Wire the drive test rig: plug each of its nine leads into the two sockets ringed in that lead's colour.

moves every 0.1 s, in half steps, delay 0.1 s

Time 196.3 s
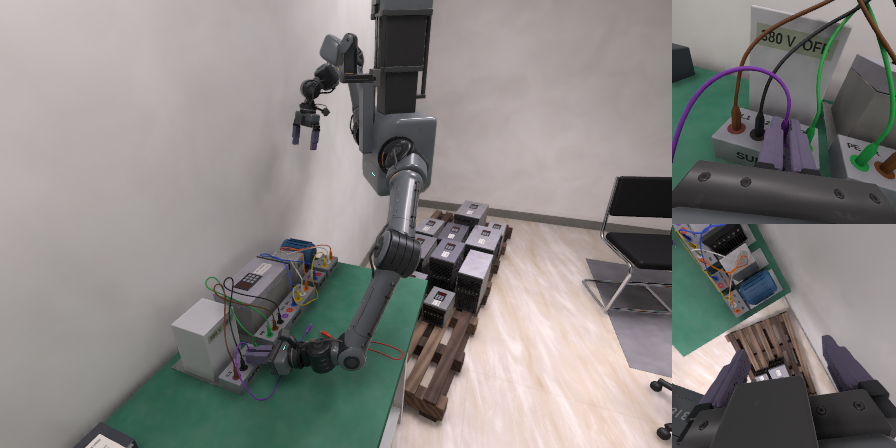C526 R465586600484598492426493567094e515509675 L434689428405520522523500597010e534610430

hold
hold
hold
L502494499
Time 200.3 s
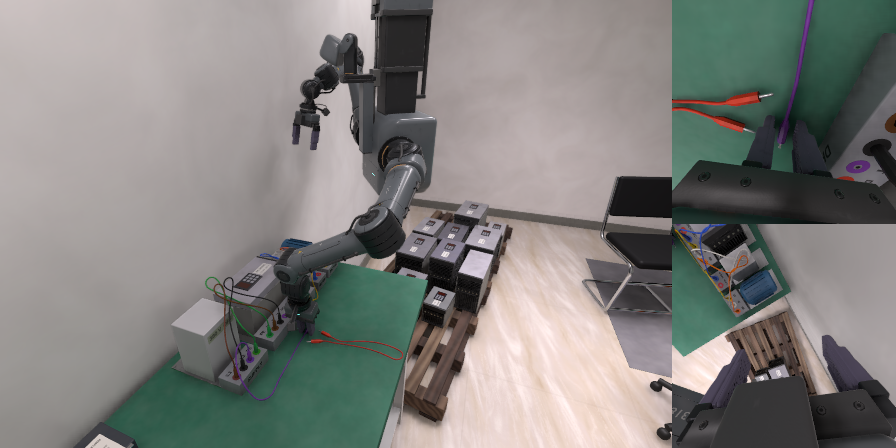C526 R465586600484598492426493567094e515509675 L471703465508598519407500536025e523594428

hold
hold
hold
hold
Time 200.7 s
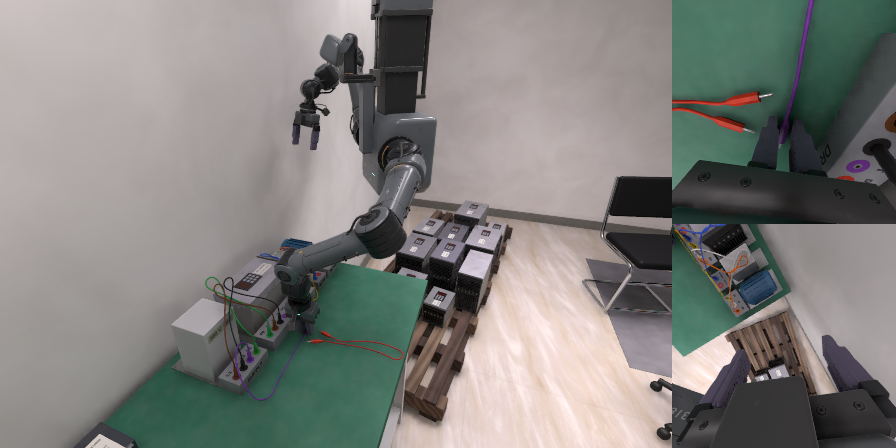C526 R465586600484598492426493567094e515509675 L471703465507598519407500536011e523594428

hold
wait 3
L495474491501502502500
L491444480500506506500
L486418467499516515500
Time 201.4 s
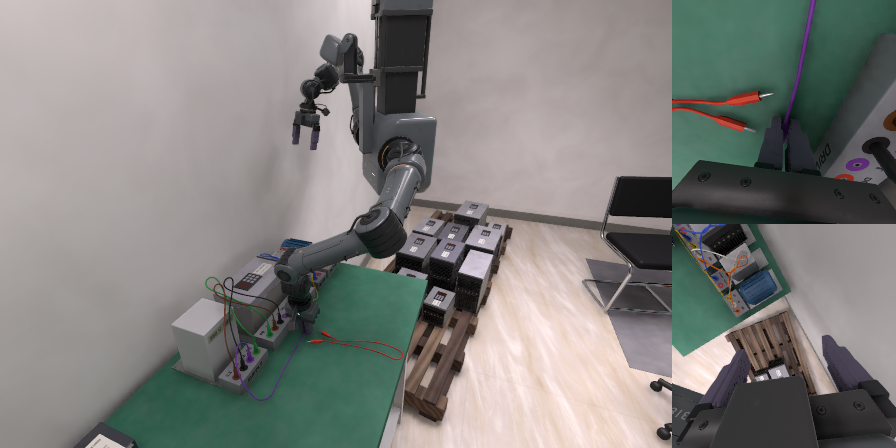C526 R465586601484598492426493567094e515509675 L471701465507598520407499537010e524593427

L484400461501528525500
L479386459496542537500
L476382458493552545500
L469384462487558547500
